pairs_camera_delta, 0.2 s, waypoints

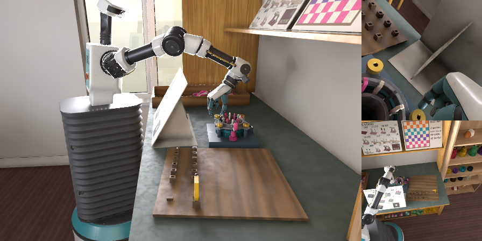R 164 -27 1187, 2 94 34, -96 11 -24, 17, tips 15 24 124, 15 69 126, 6 44 74, -10 40 66, -21 39 59. Base. Camera 477, -2 -94 -34

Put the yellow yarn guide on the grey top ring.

position x=+0 y=-23 z=-8 grip=-17 thumb thumb_x=+1 thumb_y=+11 thumb_z=-3 index index_x=+2 index_y=-13 index_z=-4 middle middle_x=+0 middle_y=+0 middle_z=-1 ring ring_x=-1 ring_y=+0 ring_z=-1 little little_x=+0 little_y=+1 little_z=-1 | base forward=+0 left=+0 turn_left=+0.0
